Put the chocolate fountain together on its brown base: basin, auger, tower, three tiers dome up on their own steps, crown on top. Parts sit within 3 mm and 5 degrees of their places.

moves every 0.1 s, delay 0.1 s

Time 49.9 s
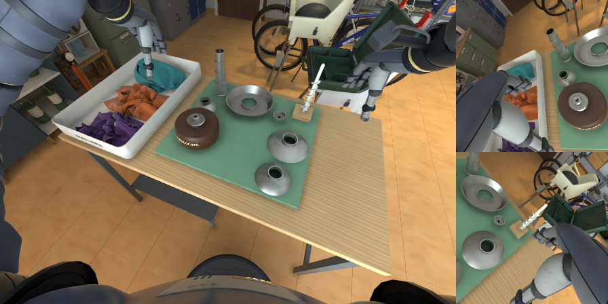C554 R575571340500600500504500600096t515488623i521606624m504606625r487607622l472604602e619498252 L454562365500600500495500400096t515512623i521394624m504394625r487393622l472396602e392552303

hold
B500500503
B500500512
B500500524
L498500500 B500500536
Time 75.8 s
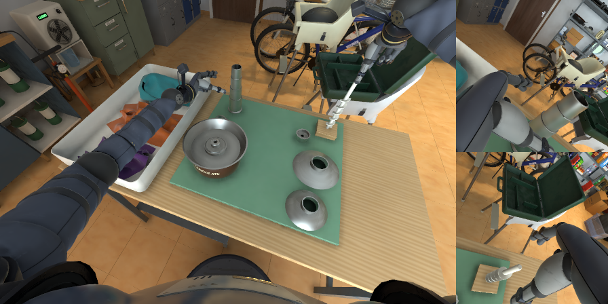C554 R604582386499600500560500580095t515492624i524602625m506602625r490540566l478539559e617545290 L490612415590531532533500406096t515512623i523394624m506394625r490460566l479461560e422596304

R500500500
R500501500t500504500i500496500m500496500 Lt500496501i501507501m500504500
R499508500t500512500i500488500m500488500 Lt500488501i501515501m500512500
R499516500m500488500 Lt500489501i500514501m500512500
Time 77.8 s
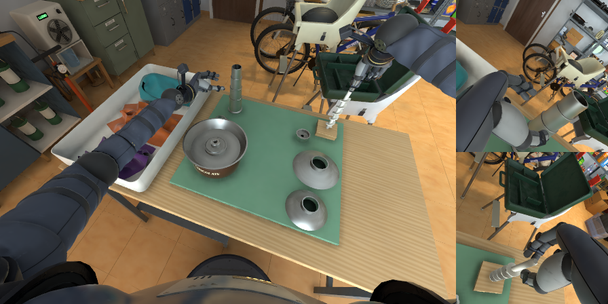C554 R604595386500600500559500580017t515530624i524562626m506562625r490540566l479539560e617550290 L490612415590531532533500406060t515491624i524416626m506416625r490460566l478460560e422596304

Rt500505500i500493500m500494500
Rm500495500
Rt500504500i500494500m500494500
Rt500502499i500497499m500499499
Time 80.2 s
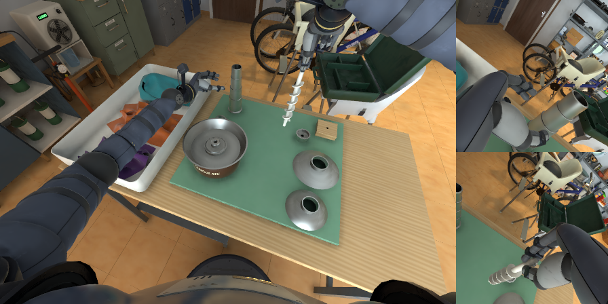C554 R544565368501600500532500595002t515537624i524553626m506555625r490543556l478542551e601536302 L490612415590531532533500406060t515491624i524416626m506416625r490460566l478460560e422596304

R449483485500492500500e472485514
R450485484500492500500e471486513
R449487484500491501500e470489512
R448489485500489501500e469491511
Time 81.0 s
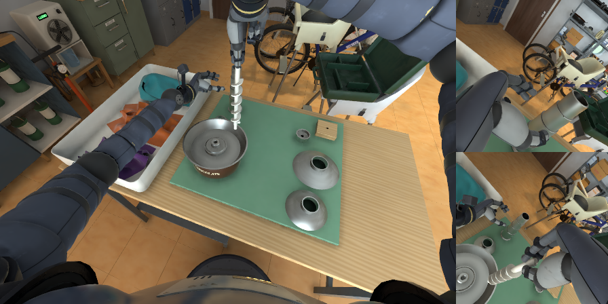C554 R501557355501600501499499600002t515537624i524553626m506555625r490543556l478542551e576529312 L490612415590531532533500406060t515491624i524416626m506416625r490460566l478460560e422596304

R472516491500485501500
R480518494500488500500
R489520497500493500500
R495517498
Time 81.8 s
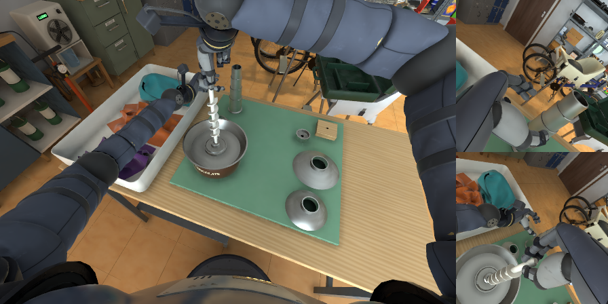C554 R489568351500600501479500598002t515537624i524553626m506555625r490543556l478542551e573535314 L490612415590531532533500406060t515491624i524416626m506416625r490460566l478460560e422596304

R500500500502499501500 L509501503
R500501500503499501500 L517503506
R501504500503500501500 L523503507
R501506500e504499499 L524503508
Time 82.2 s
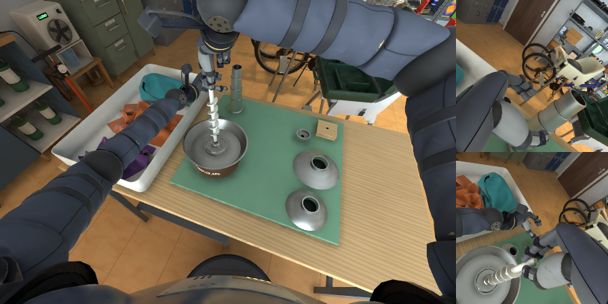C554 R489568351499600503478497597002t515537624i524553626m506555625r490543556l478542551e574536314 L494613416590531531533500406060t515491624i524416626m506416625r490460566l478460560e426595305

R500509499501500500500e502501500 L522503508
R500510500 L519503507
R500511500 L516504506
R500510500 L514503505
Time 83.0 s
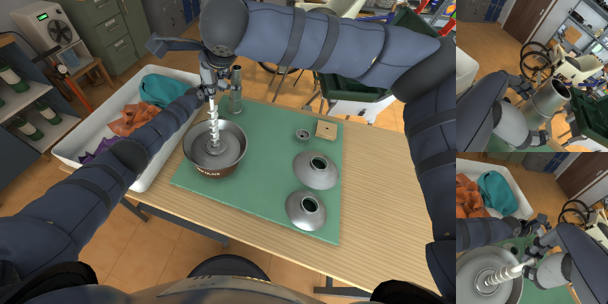C554 R489575351499600505478495597002t515537624i524553626m506555625r490543556l478542551e575539314 L507615421590531532533500406060t515491624i524416626m506416625r490460566l478460560e440591310

hold
hold
Rt500505499i499497499m500497499 Lt500494500i500504500m500505500
Rt500499500i500499500m500499500
Rt500499500i500502500m500502500 Li500504500m500505500
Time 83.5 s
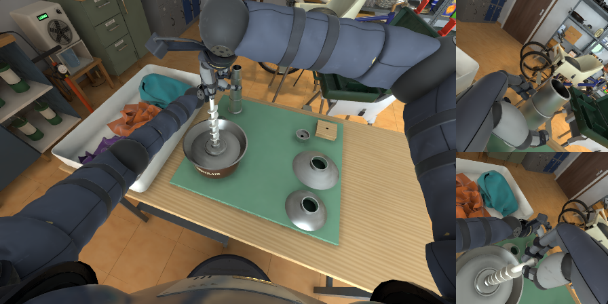C554 R489575351499600505478495597003t515536624i524553626m507555625r490543556l478542551e575539314 L507615421590531532533500406056t515488624i524417626m506418625r490460566l478460560e440591310

Rt500498500i500503500m500503500 Lt500496500i500505500m500505500
Rt500497500i500504500m500504500 Lt500496500i500505500m500505500
Ri500503500m500503500 Li500505500m500505500
Ri500504500m500503500r500499501l500500501 Lt499496500i500505500m500502500
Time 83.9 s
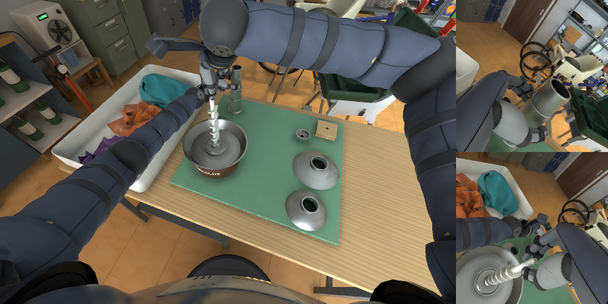C554 R489575351499600505478495597009t515533624i525557626m507558625r490543556l478542551e575539314 L507615421590531532533500406045t516483624i524423626m506424625r490460566l478460560e440591310

Rt500501500i499504500r500498503l501498503 Lt499501500i500506500m500499500
Rt500501500r500497504l501497504 Lt500499500i500501500m500501500
Rr500499506l500499504 Lt501491499i500504499m500505499r500500499l501500499
Rl500499502 Lt501481497i499507498m500509498r500500497l501500497
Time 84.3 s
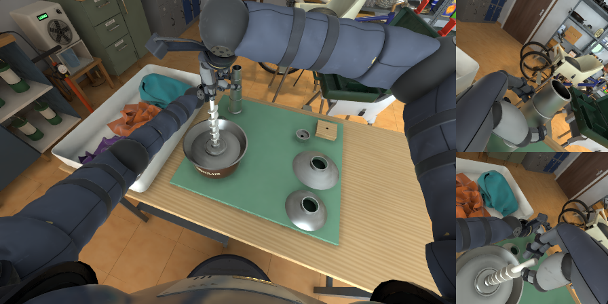C554 R489575351499600505478495597013t515533624i524561626m507561625r490540560l479540554e575539314 L507615421590531532533500406044t515484625i524426626m506424625r490460566l478460560e440591310

Rr500500503l500500502 Lt502478495i499511498m500511497
R500494500r500500502 Li499511498r500500497
R500483499r500500502l501500502 Lt501478495i499512498m500512497r500500497l500500498
R502477498r500500502 L499494500t501479495l500500498
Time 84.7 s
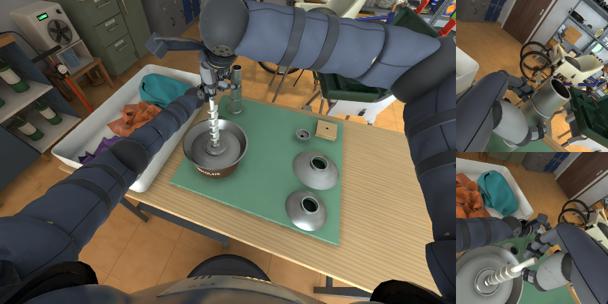C554 R489573351499600505478495597013t515533624i524561626m507561625r490541564l478539557e574537314 L507615421590531532533500406040t516481624i524426625m506425625r490460563l479460557e441591310

R505479498499500501500r500500502l500500502 L499483499r500500497l500500498
R513489499499499503500l500500502 L499468497500501500500r500500497l501499498e484495502
R522503498498498505500 L498456492500502500500e480497500
R532514498496497507500 L497450487500503500500t504478495r500499498l500499498e477498498
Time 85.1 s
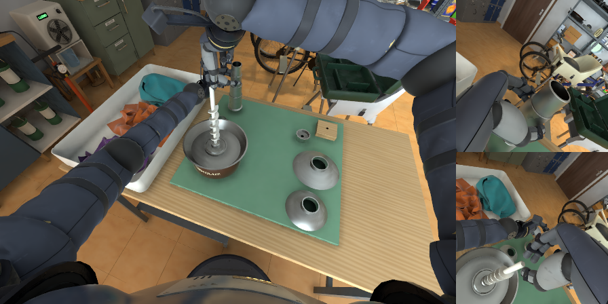C554 R493567350496600504477496597013t515533624i524561626m507561625r490541566l478539559e581537312 L507607420590531530532500405040t513481624i524427625m507425625r490460559l479460554e435590310

R541522499495496509500 L495451482500505499500
R546526499495495511500e556529475 L494451480500506499500e484498499
R546527499495495511500 L494451479500506500500t505478495r499499498l500499498e477490500
R546528498495495511500 L494452479501506500500e474483503
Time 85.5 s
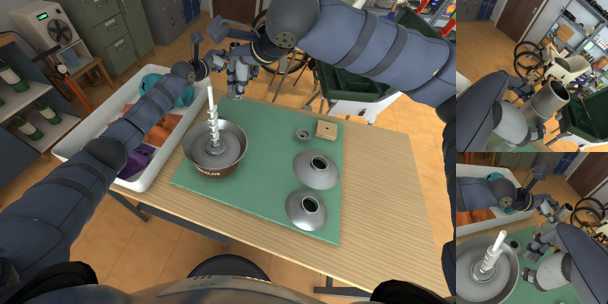C554 R510576350482598496471499596013t515533624i524561626m507561625r490541566l478539559e604550302 L504586412592531524526499403040t514481624i524427625m507425625r490459558l479459552e425588309

R546528498494495511500 L493452479501506500500e477482503
R546527499494495511500 L494452479500506499500r500498499e482483502
R546527500495495511500 L494452479500506499500e484482503
R546527500495495511500 L494453479500506500500
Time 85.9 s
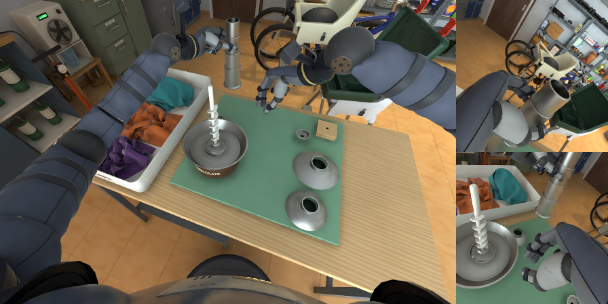C554 R529588349467593486464501593013t515533624i524561626m507561625r490541566l478539559e621559285 L502565403594531517518500402040t516481624i524427626m507426625r490458556l478458551e416581310

R546528499494495510500 L494453478500506500500
R545528499494495510500 L493454477500507500500
R545528499495495511500 L492455475500508500500
R545528499495495511500 L491457472500508500500
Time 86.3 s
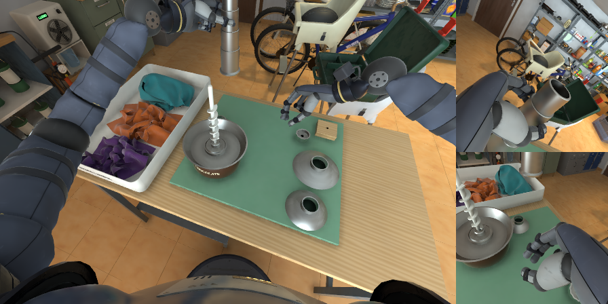C554 R546598349455586476458503591013t515533624i524561626m507561625r490541566l478539559e626564275 L499548394595531509510500400040t516481624i524427626m507426625r490457556l478458551e412574311

R546528499495495511500 L490461468500509500500
R545528499495495511500e499512494 L490467464500510500500e484487496
R545528499495494510500e496512501 L488474460500511500500e482491492
R544528499495494510500 L487482456500513499500e481497490
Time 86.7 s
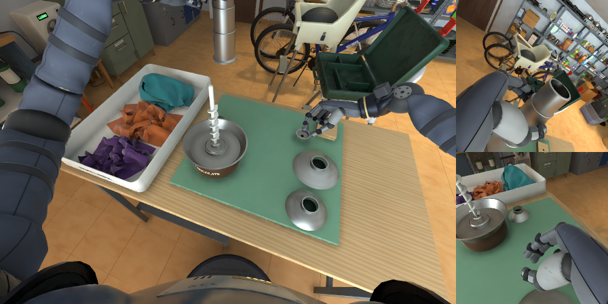C554 R566611349443575467451502587013t515533624i524561626m507561625r490541566l478539559e628570269 L495531380595531497497500400040t516481624i524427626m507426625r490457556l478458551e406568310

R544528500495495510500 L486492454500514499500
R541528500495496510500 L487499456500513500500
R534529498495496508500 L488502461500511500500
R522527495497497506500 L491505471500509500500
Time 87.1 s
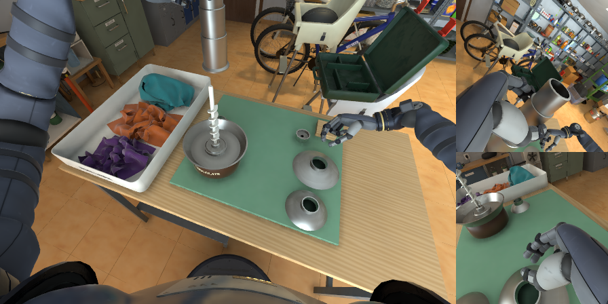C554 R585622348435563457445500583013t515533624i524561626m507561625r490541566l478539559e623577274 L490527360593531479478500402040t516481624i524427626m507426625r490457556l478458551e398568305

R508522494499498503500 L495511483500506500500
R500515495 L498511493
R499507497 L499505498
R499501499499500500500
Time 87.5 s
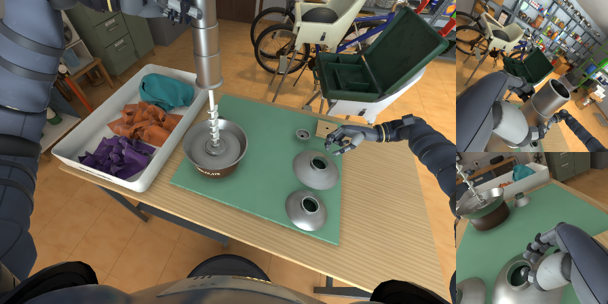C554 R590632346433557453442499581013t515533624i524561626m507561625r490541566l478539559e617582279 L488530351591531471470500405040t516481624i524427626m507426625r490457556l478458551e394572301

hold
hold
hold
hold
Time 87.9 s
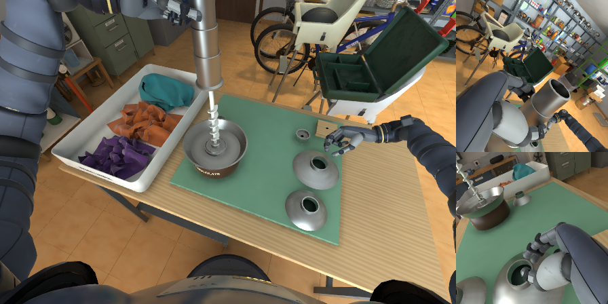C554 R590632346433557452442500581013t515533624i524561626m507561625r490541566l478539559e617583279 L487531351591531471470500405040t516481624i524427626m507426625r490457556l478458551e394573301

R501500499t500495501i500506501m499497497
Rt499482503i498521503m499486485
Rt499466502i495535501m499481466
Rt500462498i495536497m499487457
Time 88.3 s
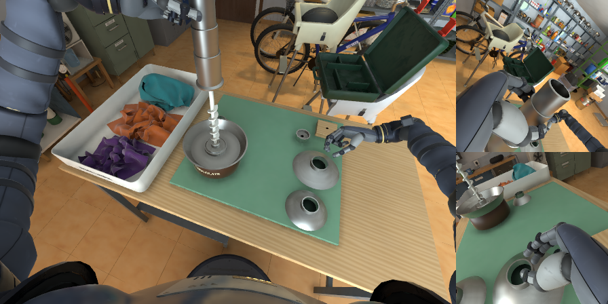C554 R590632346433557452442500581025t515523627i523575628m506551616r490541566l478539559e617583279 L487531351591531471470500405040t516481624i524427626m507426625r490457556l478458551e394573301

Rt501471496i494524495m500498468
Ri496511496m501500485 L500500499
Rm501500495
Rm501500497
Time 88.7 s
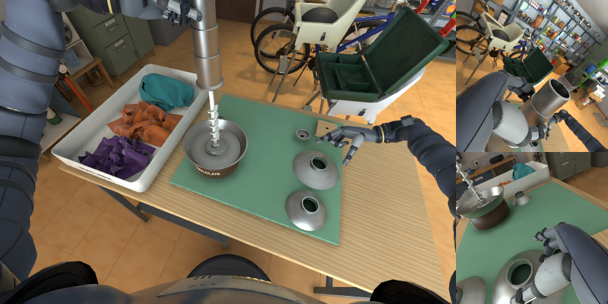C554 R590632346433557452442500581070t515489623i516605624m505543577r490541566l478539559e617583279 L487531351591531471470500405040t516481624i524427626m507426625r490457556l478458551e394573301

Ri499501500
hold
hold
hold
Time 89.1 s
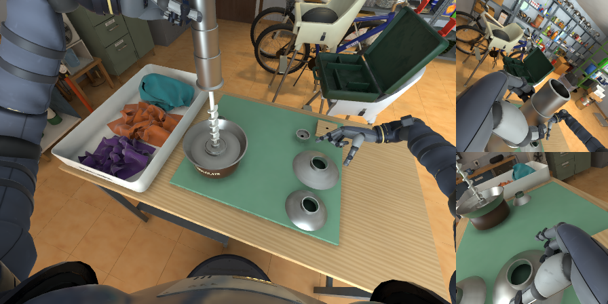C554 R590632346433557452442500581072t515488623i515606624m506543575r490541566l478539559e617583279 L487531351591531471470500405040t516481624i524427626m507426625r490457556l478458551e394573301

R495507496t500510502i500494502 L501510500
R490514493t500516502i500488502 L501523501501500500500
R488518492i500488501 L501535501
R488518492t500503500i500490500 L500539500
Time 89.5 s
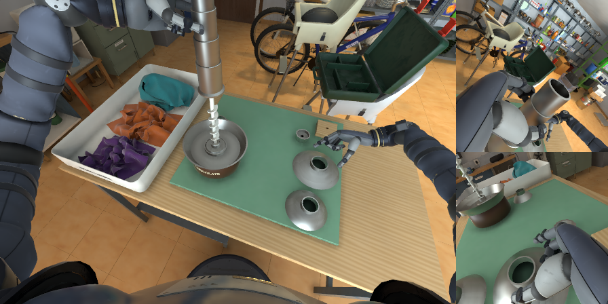C554 R587637344433557452442500581052t516501625i515594626m506543575r490541566l478539559e617585277 L488540352591531472470501405040t516481624i524427626m507426625r490457556l478458551e393578298

R489516492t500502499i500497499 L500535499
R492512494t500502500i500497501m500500499e501502496 L500528499
R496507496t500511500i500491501m500500497r500500498l501500498 L500526499
Rt499500500i500499500m500500499r500499500l501500500 L500529499500500501500
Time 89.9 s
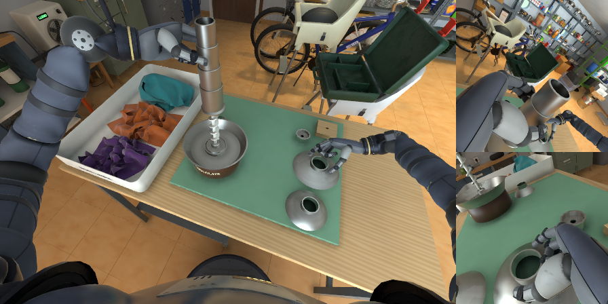C554 R583643341433557452442500581046t516505625i515588626m506543574r490541566l479539559e617587275 L488554352591531472470501405040t516481624i524427626m507426625r490457556l478458551e392586292

Ri500502499m500500501 L499532500
Rr500500501l500500501 L499535500
Rm500500501 L499538500
L500541499
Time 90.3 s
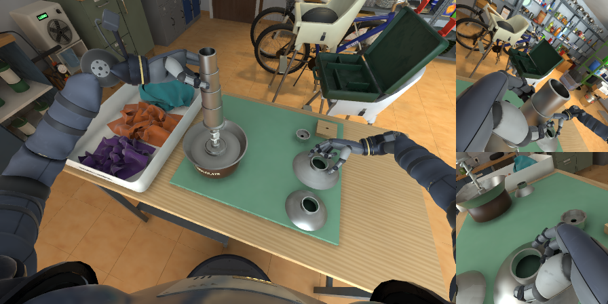C554 R583643341433557452442500581048t515503625i515590625m506543574r490540566l479539559e618587275 L488568352590532472470501405040t516481624i524427626m507426625r490457556l478458551e392591288

L500543499
L500542499
R499500500 L500534500
L500525500e501507492
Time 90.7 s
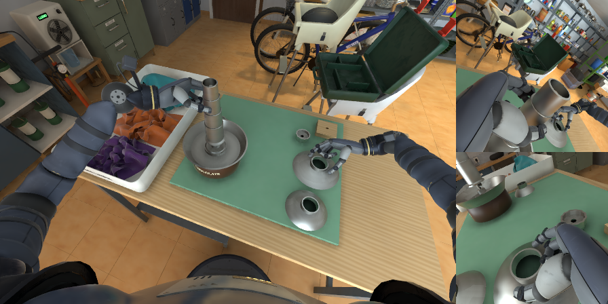C554 R583643341433557453442500581049t515503625i515590625m506543574r490540566l479539559e618587275 L488586352590532472470501405040t516481624i524427626m507426625r490457556l478458551e393599281

L500517499
L500514499
L500508499
hold
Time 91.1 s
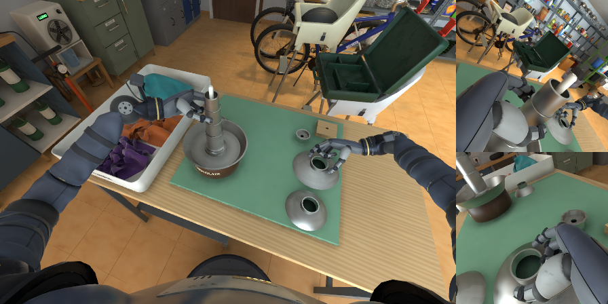C554 R583643341433557453442500581049t515503625i515590625m506543574r490540566l479539559e617587275 L488594352590532472470501405040t516481624i524427626m507426625r490457556l478458551e394602278

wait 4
R500500499
hold
R500500500
hold
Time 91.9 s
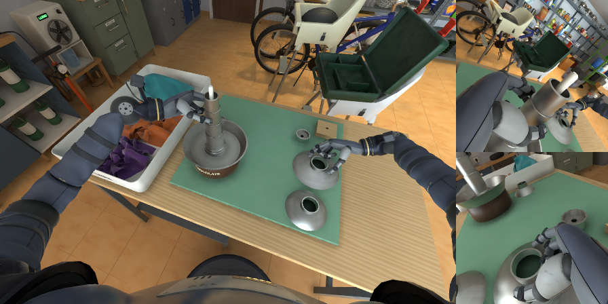C554 R583643341433557452442500581049t515503625i515590625m506543574r490540566l479539559e617587275 L488594352590532472470501405040t516481624i524427626m507426625r490457556l478458551e394602278

hold
Rt500504500i500494500 L500500500t501489498i499506499m499506498
Lt499500500i500501500m500501500
Rt500504500i500494500 Lt500501500i500498500m500498500
Rt500504500i500494500 Lt500502500i500497500m500497500
Ri500495500 Lt500503500i500496500m500496500
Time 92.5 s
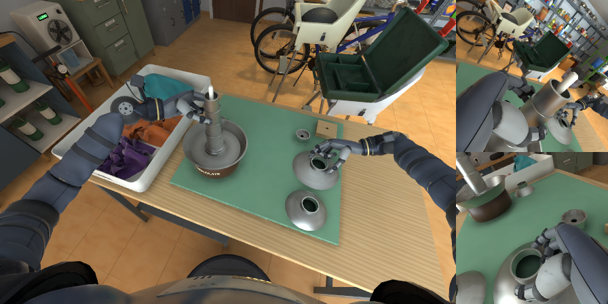C554 R583643341433557453442500581042t515507625i515584625m506543574r490540566l479539559e617587275 L488594352590532472470501405044t516484624i524425626m506424626r490457556l478458551e394602278

Rt500503500i500495500 Lt500507500i500492500m500493500r500501502l500501501
Rt500503500i500499500 Lt500507500i500492500m500493500r500503503l501503503
Rt500503500i500501500 Lt499505500r500502506l500501504
Rt501500500i500498500 Lr500501504l500501503
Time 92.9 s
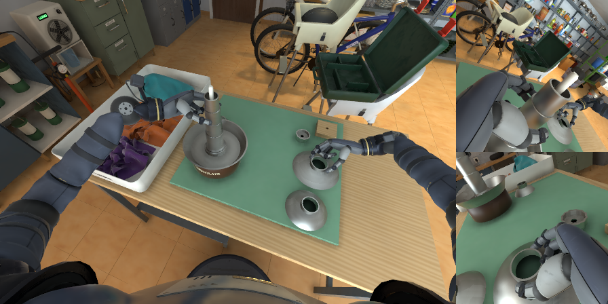C554 R583643341433557453442500581037t515510625i515581625m506543574r490540566l479539559e617587275 L488594352590532472470501405056t516489625i524418626m506418626r490458557l478459552e394602278

Rt501508499i501490499m500500498r500500499l500500499 Lr500500503l500501506
Rt501516499i501482498m500500497r500500497l500500497 Lr500500502
Rt501522497i502478496m500500497l501500497 Lr500500502
R500493500m500500497r500500497 L496498501r500500502
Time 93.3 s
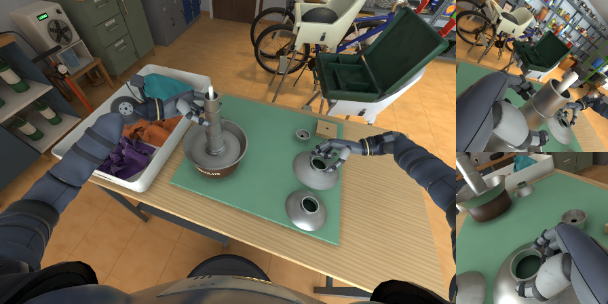C554 R583643341433557453442500581035t515511624i515579625m506544572r490540564l478539558e617587275 L488594352590532472470501405060t515491624i524416626m506416625r490460562l478461559e394602278

R499482499t501523497i502478496m500500497r500500497l501501498 L488495504r500500502
R496469500m500500497l500500498 L479492506r500500502
R490457501500501499500m500500497r500500497l500500498 L474491507r500500502
R483451502500502500500m500500497r500500497l500500498 L470491507
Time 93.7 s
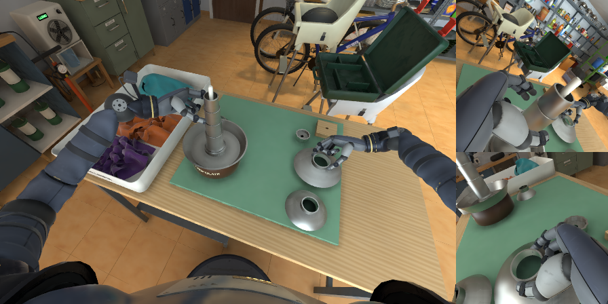C554 R582634341433557453442500582035t514511624i515578625m506544569r490540561l479540555e623582271 L481592354590532472470501405060t515491624i524416626m506416625r490460565l478461559e391600277

R478451502500503500500 L465491507
R476452502500503500500m500500497r500501497l500501498e513480491 L461492505
R475453502500503501500e510480494 L457493502
R475453503500503501500 L455494500
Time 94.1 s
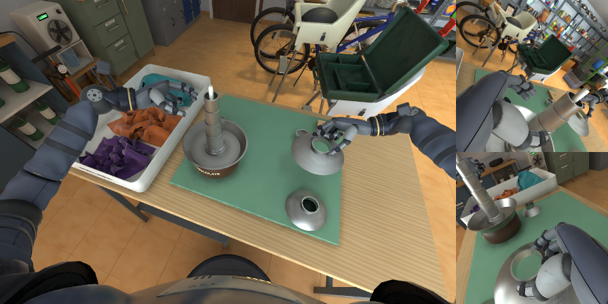C554 R572612342432558455445500584035t514511624i515578625m506544565r490540558l479540553e628573267 L466588356590532472470501405060t515491624i524416626m506416625r490460566l478461559e386596274

R475453503500503500500i503478496m500501498r499501499l500501499 L456494500
R475453502500504500500 L463495501
R476453502500504501500 L474496501
R476453503500503501500r500502499 L485498500
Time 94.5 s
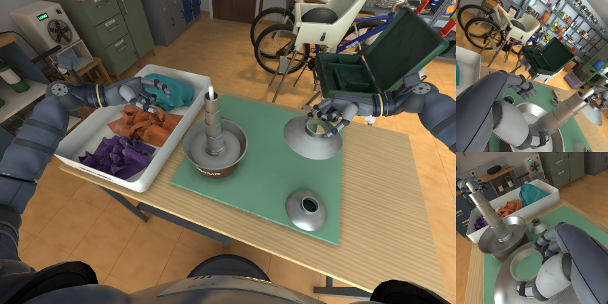C554 R562595343430558459449500586035t514511624i515578625m506544563r490541557l478541552e630569267 L450586356590532472470501405060t515491624i524416626m506416625r490460566l478461559e383594272

R476453503500503500500 L494499500
R474453503500503500500e498484512
R472455502500503501500e497484513
R469457503500504501500
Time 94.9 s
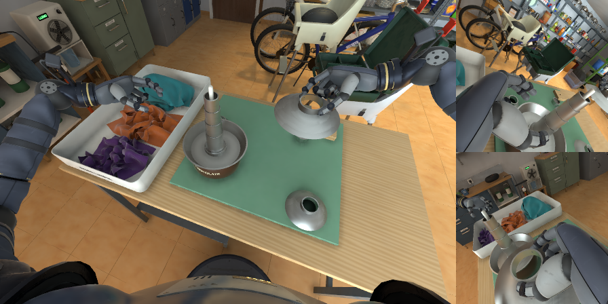C554 R551574345428558462453500588035t514511624i515578625m506545563r490543556l478542551e629563270 L446585356590532472470501405060t515491624i524416626m506416625r490460566l478461559e382593271

R466460503500505500500t503523496
R461465504500505500500
R457471504500505500500
R453480505500506500500
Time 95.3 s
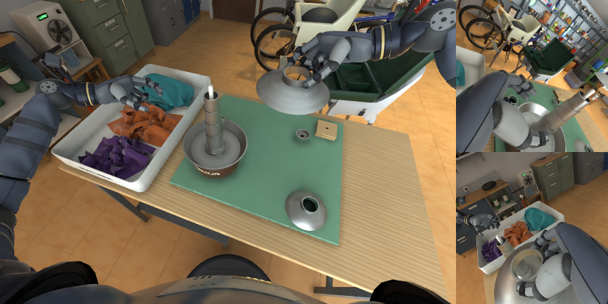C554 R536557346425557467459500591035t514512624i515579625m506545563r490543556l478542551e626557278 L446585356590532472470501405060t515491624i524416626m506416625r490460566l478461559e382593271

R450489505500507501500e483486524
R448498505500507501500
R449505505500507500500
R450510505500507500500
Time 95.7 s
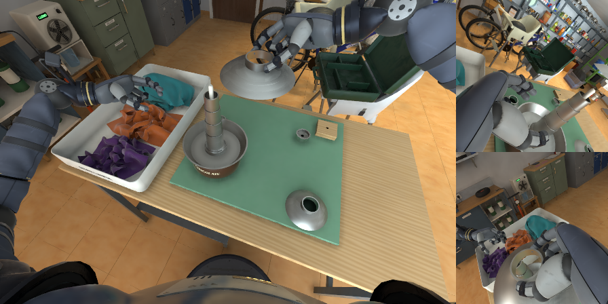C554 R515551349422557474468500595035t515512624i515579625m506545563r490543556l478542551e618552289 L446585356590532472470501405060t515491624i524416626m506416625r490460566l478461559e382593271

R451511505500507501500
R459511504500505501500
R473511503500504500500
R487509502
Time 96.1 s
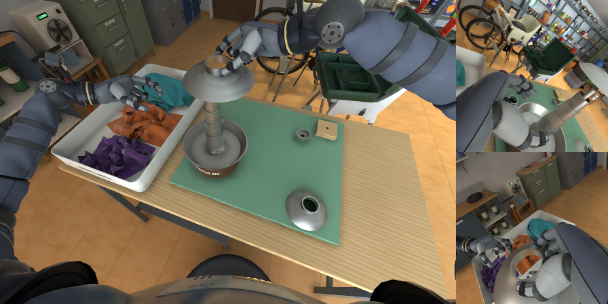C554 R494556351420557480476500597035t515512624i515579625m506545563r490543556l478542551e607550299 L446585356590532472470501405060t515491624i524416626m506416625r490460566l478461559e382593271

R496504500
hold
R501500499
hold
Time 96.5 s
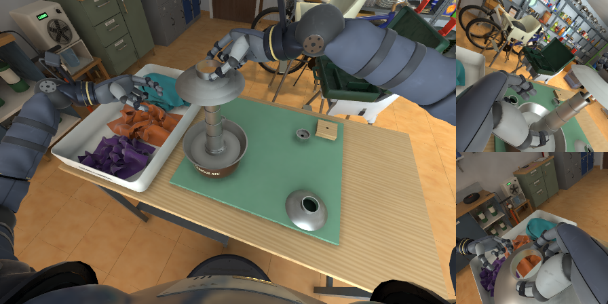C554 R490558351420557482478500598035t515512624i515579625m506545563r490543556l478542551e605550301 L446585356590532472470501405060t515491624i524416626m506416625r490460566l478461559e382593271

R500506500500500501500
R501516501e502508498
R501528501499500502500e503512497
R501538501
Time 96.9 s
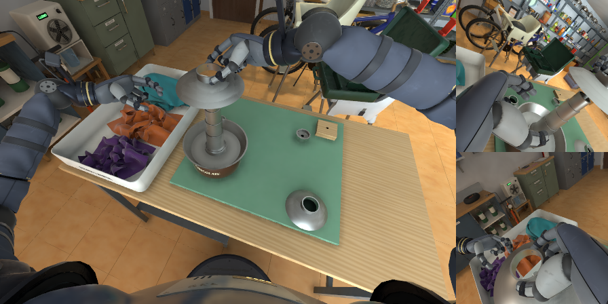C554 R490564352419556482478500598035t515512624i515579625m506545563r490543556l478542551e606554300 L446586356590532472470501405060t515491624i524416626m506416625r490460566l478461559e382593271

R500545500
R500546500
R500545500
R500542500e499520496
